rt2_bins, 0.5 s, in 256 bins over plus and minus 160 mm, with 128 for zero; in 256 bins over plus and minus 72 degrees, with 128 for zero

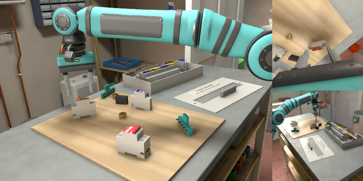R 892 416 104, 1 0 -100, 52 86 1, 61. Base. Camera 235 829 377, 65 -67 -35, -73 -68 -6

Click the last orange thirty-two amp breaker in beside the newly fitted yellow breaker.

0 128 128 127 128 128 128 114 128 128 128
